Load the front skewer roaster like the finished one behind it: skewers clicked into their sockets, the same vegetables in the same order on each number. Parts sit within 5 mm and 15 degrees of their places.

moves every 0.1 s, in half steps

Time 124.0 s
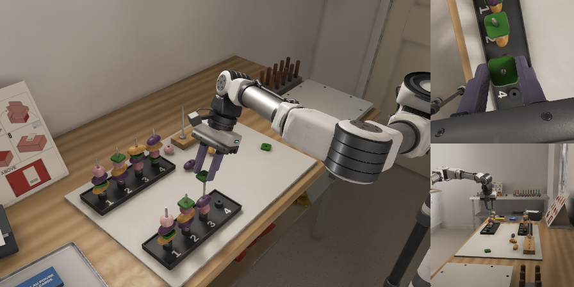C536 R503665443473591468423500564032e567599386

hold
R502504502
R502508502
R502514500
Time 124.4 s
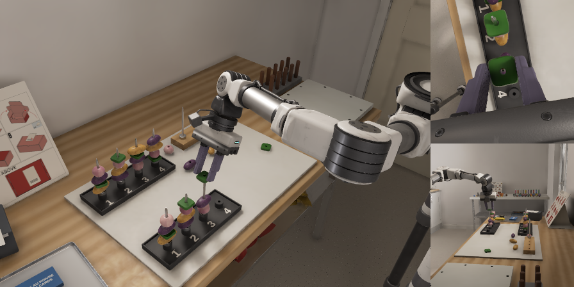C536 R503665443473591468423500564032e566600386

R500524500
R500550500
R500572500
R500568500e490528501
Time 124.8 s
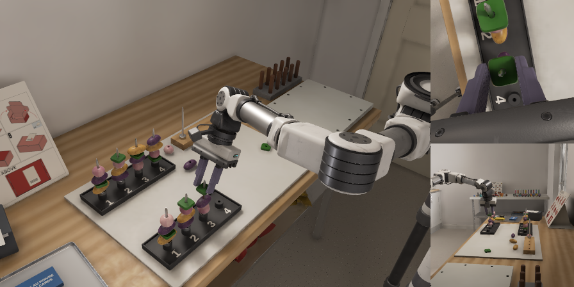C536 R503677443473591468423500564032e565605386

R500548500
R500524500
hold
hold
hold
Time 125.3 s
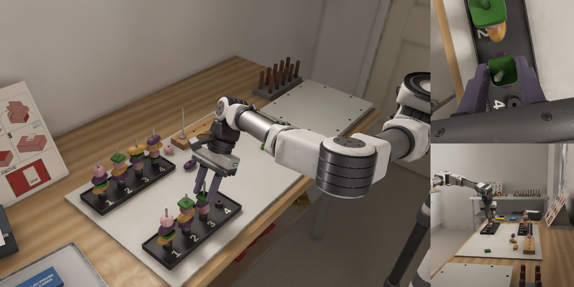C536 R503682443473591468423500564032e564608386

R500500500500502500514
hold
hold
hold
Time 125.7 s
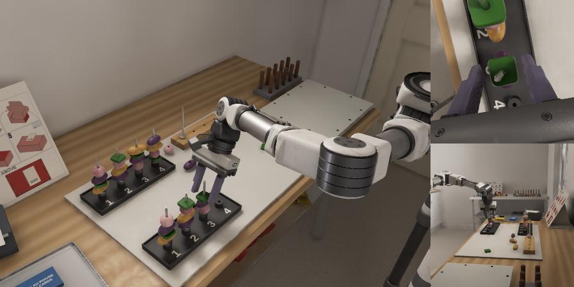C536 R503682443473591468424500565046e564608386

hold
hold
R505490508500496500500
R513470519500492500500
R517466545500486500500
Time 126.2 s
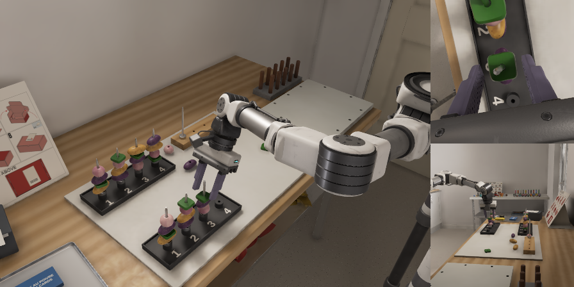C536 R504679445473591467422500563046e563606387

R518480577500474500500
R514498599500464500497e430508588
R508512610500460500500e428516604
R506518610500460500500e434518611
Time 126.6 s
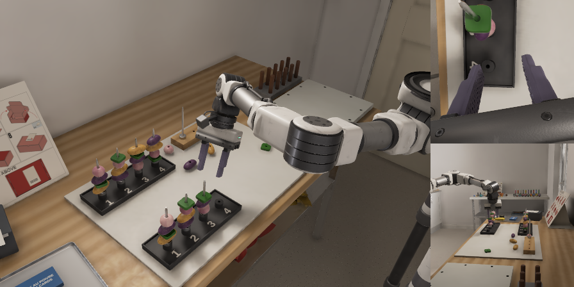C536 R507678464482591462410500543046e550608403

R504522610500460500500e445502621
R502524610500460502497e455502620
R500524610500462502497e463520617
R500524610500462500497e472528612
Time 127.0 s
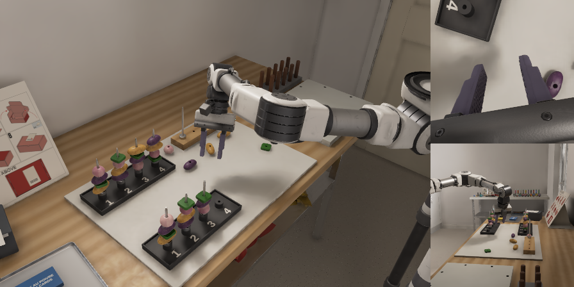C536 R508683487494590458401500515040e540610429

R502526610502460500500e483514616
R503524612502460502500e491514617
R501522612500462502500e499526616
R499522598500466500500
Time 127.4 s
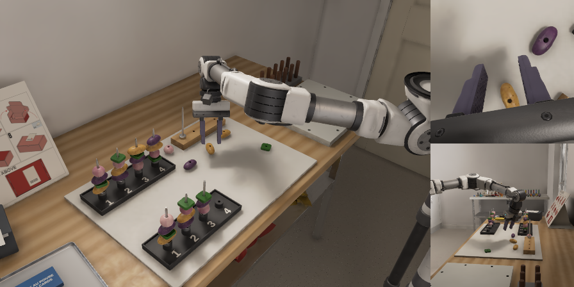C536 R508688511506590458401500485038e538615454

R498518576500474500500
R500512546502484502500
R500504520502492502500
hold
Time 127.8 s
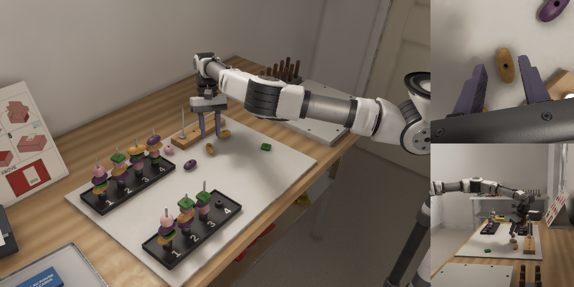C536 R508691522512590459404500471038e539620466

hold
hold
hold
R500532498500504500497
R500564498500506500500e500526506
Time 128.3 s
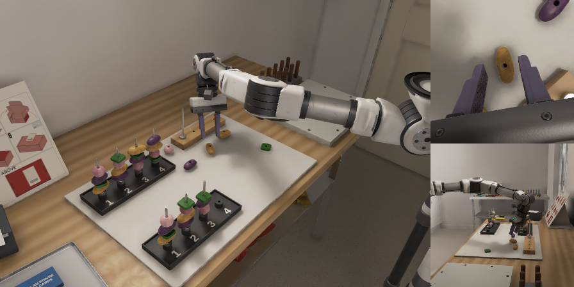C536 R508693522512590459404500472038e539621466

R500568500
R498546500500502500500
R500524500500502500497
hold
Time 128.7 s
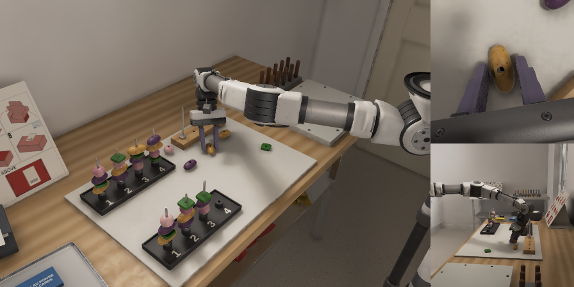C536 R508704522511590458403500475032e539626468

R500500500500500502497
hold
R500500500500500500497
R500500500
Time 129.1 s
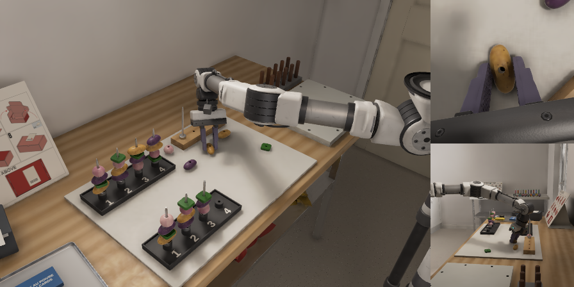C536 R508704522510590458403500475026e539626467

R500500500500500500497
hold
R500498498500500500497
R500486494500502500500
R499472484500506500497
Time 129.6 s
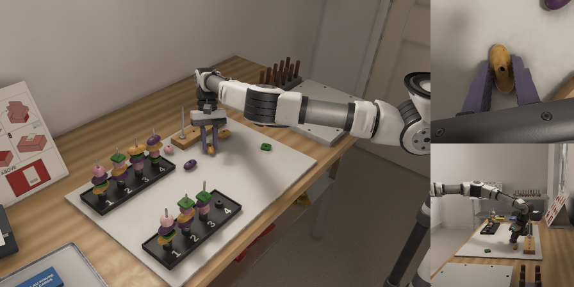C536 R508703521510590458403500475025e539625467

R497460458500516500500
R497456432500524498500
R493452414500530498500e495448408
R493452408500532500500e501444406
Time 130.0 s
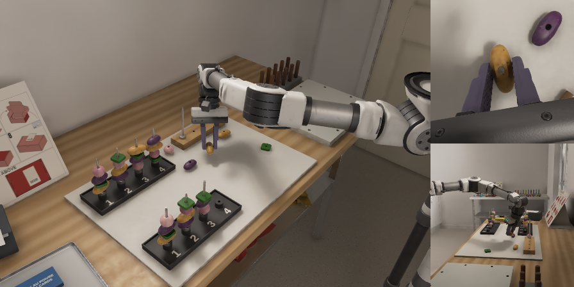C536 R507694509504591458400500491024e537617452

R493452406500532500500e509444403
R495454406500534498500
R493454404500534498500
R493454406498532500500
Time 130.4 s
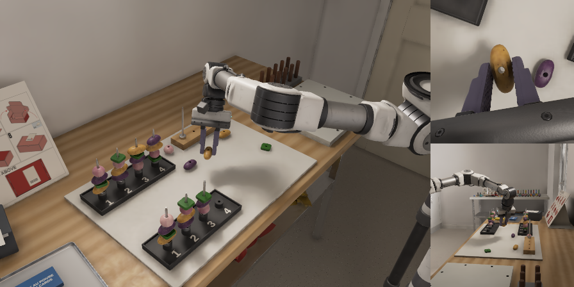C536 R506683489493591459401500516024e540606431

R493454406498532500500e535454409
R493454406500534498500e543452408
R493454406500534498500e551456408
R493456406500532500500e555468410
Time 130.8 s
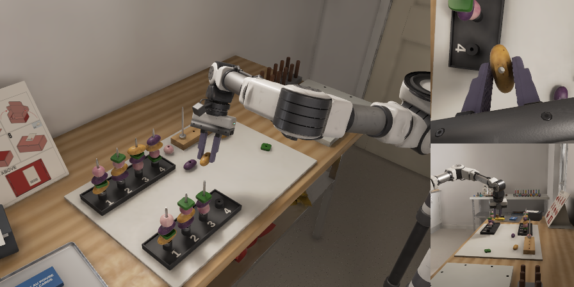C536 R504675471484591461407500537024e549597411

R495460406500532500500e557496403
R493462406500532500500e561506405
R496468416500528500500e560498423
R497474432498522500500e554488444
